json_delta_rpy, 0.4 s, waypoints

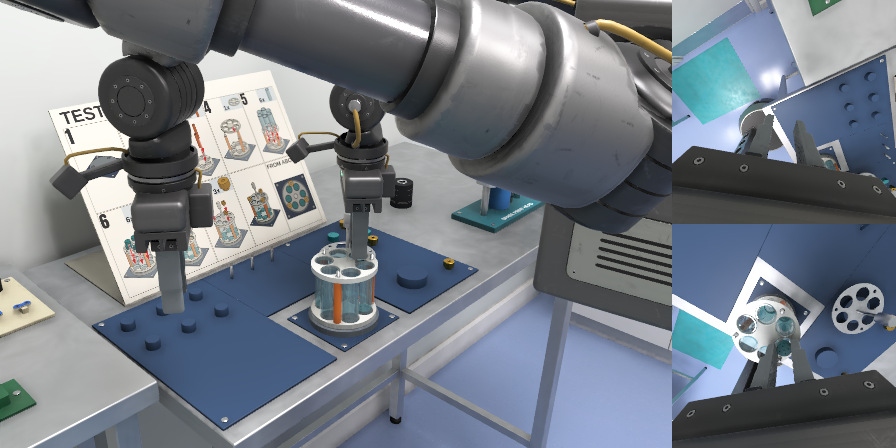R 414 31 87, 0 0 -100, 60 -80 0, 19. L 451 331 145, 0 0 -100, 67 -74 0, 29. Base. Camera -13 726 492, 51 -76 -42, -83 -56 1

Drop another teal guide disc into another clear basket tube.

{"right": {"position": {"x": 0.1, "y": 0.1, "z": -3.9}, "grip": 0.14}, "left": {"position": {"x": 0.0, "y": -0.1, "z": 0.0}}, "base": {"forward": 0.1, "left": 0.0, "turn_left": 0.0}}
